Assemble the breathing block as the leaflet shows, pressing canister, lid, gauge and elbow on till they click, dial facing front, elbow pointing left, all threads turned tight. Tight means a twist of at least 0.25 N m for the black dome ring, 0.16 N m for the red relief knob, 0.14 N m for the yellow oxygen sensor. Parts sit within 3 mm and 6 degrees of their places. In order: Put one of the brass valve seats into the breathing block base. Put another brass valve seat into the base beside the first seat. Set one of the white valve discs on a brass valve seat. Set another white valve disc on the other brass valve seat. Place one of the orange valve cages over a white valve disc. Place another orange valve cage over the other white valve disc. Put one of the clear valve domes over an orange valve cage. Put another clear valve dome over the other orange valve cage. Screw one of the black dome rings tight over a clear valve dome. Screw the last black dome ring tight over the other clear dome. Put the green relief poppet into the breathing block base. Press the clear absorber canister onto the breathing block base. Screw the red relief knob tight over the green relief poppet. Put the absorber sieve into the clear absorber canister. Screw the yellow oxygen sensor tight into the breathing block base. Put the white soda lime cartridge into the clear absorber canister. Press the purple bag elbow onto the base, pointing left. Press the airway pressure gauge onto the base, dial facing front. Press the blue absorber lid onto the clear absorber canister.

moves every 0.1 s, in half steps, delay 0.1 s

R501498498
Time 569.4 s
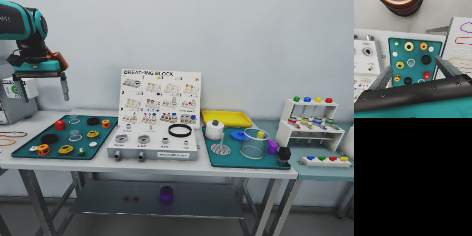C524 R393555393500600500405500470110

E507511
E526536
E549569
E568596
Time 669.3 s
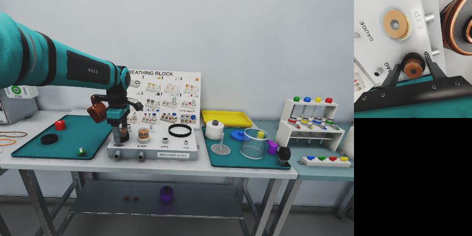C524 R451594401500600500492500400068

hold
hold
R500498498500506500500
R500498498500544500495
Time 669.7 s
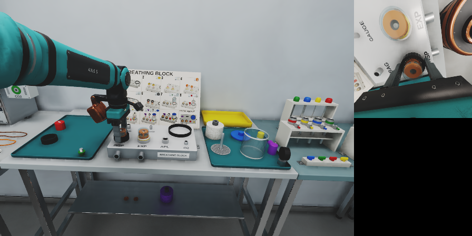C524 R451594401500600500492500400058

R500498498500586500500
R500498498500620500500
R499498498500634500500
R499498498501638502500
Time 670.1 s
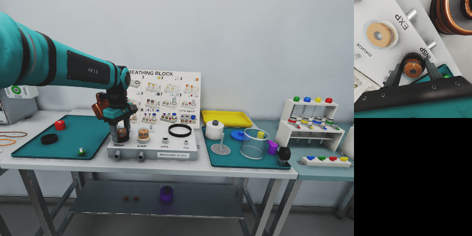C524 R451594401500600500449500414058

R499498498501640502500
R500498497501640501500
R499498497500640500500
R499498497500640500500
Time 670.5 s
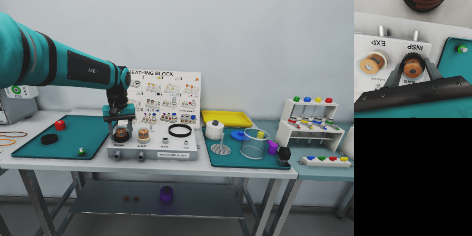C524 R451594401500600500403500475058

R500498498500640500500
R500498498500640500500
R500498498500642500500
R499498498500642500500
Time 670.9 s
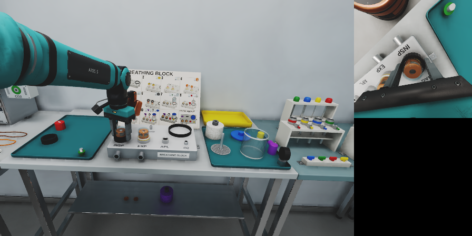C524 R451594401500600500413500550058

R499498498500642500500
R499498499500640500500
R499498497500640500500
R499498497500640500500
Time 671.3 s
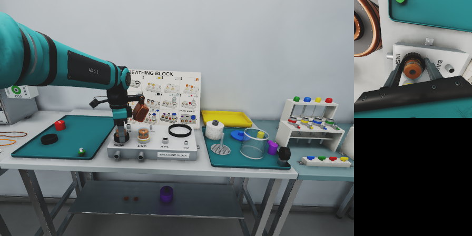C524 R451594401500600500475500597058

R498498498500640500500
R498498498500640500500
R500498498500640500500
R499498498500640500500
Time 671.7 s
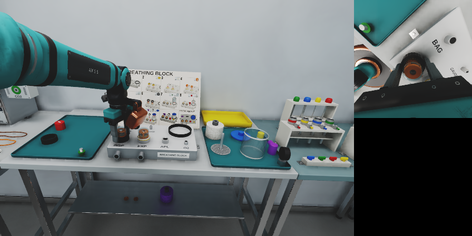C524 R451594401500600500550500587058

R499498498500634500500
R499498499500598500500
hold
hold
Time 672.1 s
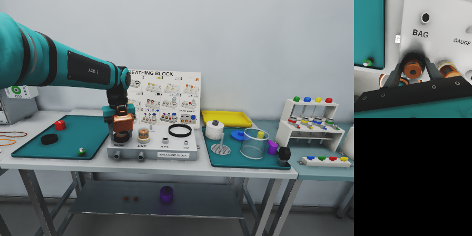C524 R451594401500600500593500538058

hold
R499498497500506500500
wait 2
R499498497500506500515
hold
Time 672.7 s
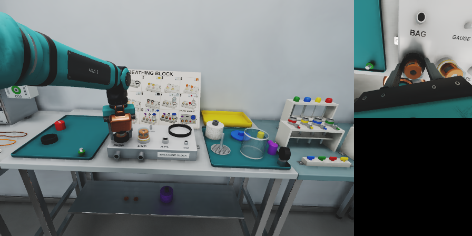C524 R451594401500600500594500534057

hold
hold
R501478498
R501446498
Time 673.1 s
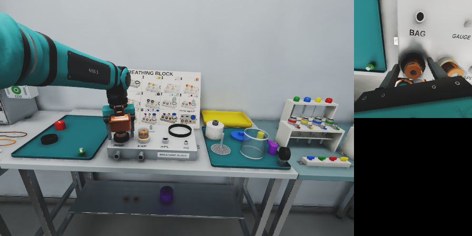C524 R451594401500600500595500532072

R494414498502496501500
R485394499500486500500
R459398503500460500500
R423420509500426500500
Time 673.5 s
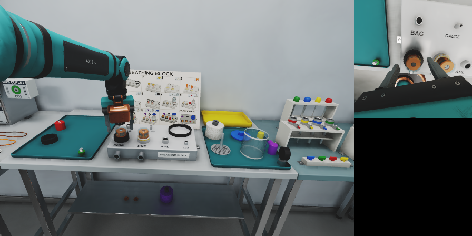C524 R451583401500600500594500534072

R387450512500392500500
R364474515500370500500
R354488516500360500500
R350496516500356500500
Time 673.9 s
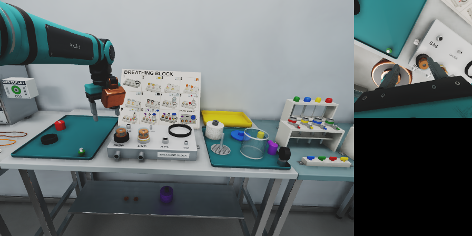C524 R436573403500600500566500575072

R350498516501354502500
R349498516501354502500
R349498517500354502500
R348500516500354502500
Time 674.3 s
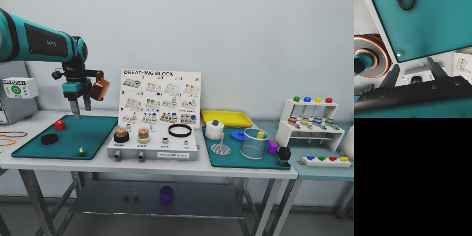C524 R412573407501600500492500600072

R349498516499354502500
R353500517501356503500
R365514515502370501500
R386538511501390502500
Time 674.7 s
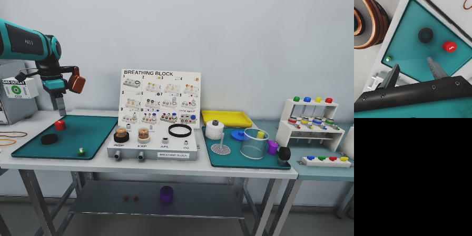C524 R388573410501600500422501562072

R416570508501418502500
R449604505501450502500
R476616503500474502500
R492604499
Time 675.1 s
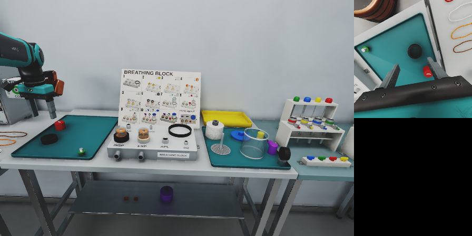C524 R372582411501600500401501514072

R500572498
R502538498
hold
hold
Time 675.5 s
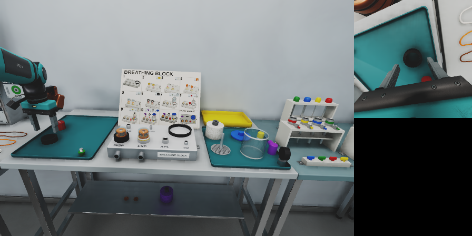C524 R371596412500600500400500510072

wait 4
R502498500
hold
hold
R502518498
R502538498
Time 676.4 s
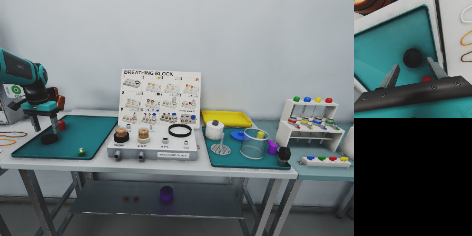C524 R371597412500600500401500510072

R502552498
R502552498
R502534498
R502518498
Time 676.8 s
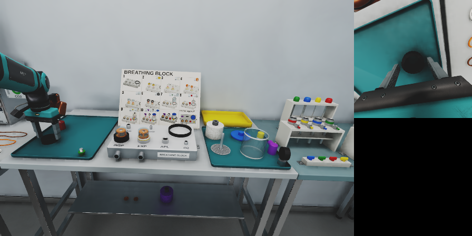C524 R371605412500600500401500510072

hold
hold
hold
R500498498500500500481
hold
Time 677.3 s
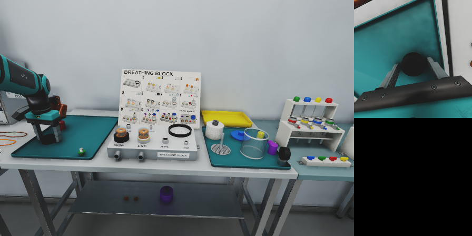C524 R371606412500600500401500510072

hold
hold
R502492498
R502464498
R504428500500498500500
